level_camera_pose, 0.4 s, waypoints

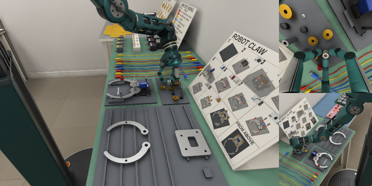R 139 426 693, 0 100 0, -44 0 90, 25, tips 0 -21 152, 18 10 152, -18 10 152. Base. Camera 446, -1 58 81, 100 2 0
R535606423500600500456500590025t500500500i500500500m500500500 B500500500

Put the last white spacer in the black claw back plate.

R535607423500600500456500590016t500504500i496498500m504498500
